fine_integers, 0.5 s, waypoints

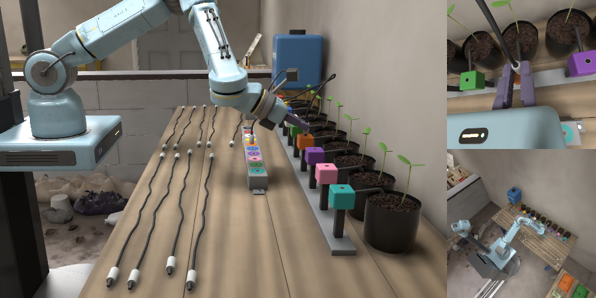R 709 -210 126, 88 0 -47, 0 -100 0, 11. Base. Camera 529 -1088 359, 0 95 -31, 100 0 -1
70867,-21036,12642,26912,2,16160,1128,0,0,0

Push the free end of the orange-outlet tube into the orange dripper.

70859,-21129,11618,26928,8,16049,21,2,-1,-2
